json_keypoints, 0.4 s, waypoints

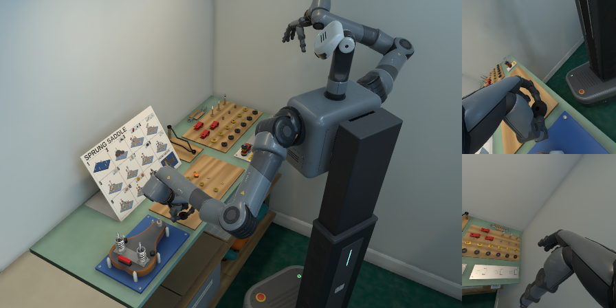R 550 -253 501, 0 0 -100, 100 0 0, 96, tips 17 -13 122, 29 106 123, 6 107 125, -18 107 121. L 263 450 76, 0 1 -100, -25 97 1, 16, tips 17 -24 108, 26 -67 109, 6 -45 63, -14 -43 56. Base. Camera -789 953 1287, 65 -44 -62, -54 -84 3
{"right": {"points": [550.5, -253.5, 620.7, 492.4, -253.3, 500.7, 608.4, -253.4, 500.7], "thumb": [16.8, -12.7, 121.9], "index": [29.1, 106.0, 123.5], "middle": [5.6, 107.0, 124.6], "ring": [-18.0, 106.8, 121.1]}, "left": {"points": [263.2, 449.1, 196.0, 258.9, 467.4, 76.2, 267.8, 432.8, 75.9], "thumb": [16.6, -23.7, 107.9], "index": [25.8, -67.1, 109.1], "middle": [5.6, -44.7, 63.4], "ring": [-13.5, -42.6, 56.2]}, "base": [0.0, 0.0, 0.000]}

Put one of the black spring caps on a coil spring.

{"right": {"points": [550.6, -253.5, 620.7, 492.6, -253.4, 500.7, 608.6, -253.5, 500.6]}, "left": {"points": [203.4, 585.6, 260.6, 198.4, 595.4, 140.7, 208.5, 577.2, 140.6], "thumb": [17.6, -30.0, 106.0], "index": [24.9, -59.7, 106.3], "middle": [5.6, -44.3, 63.6], "ring": [-13.4, -42.2, 56.4]}}
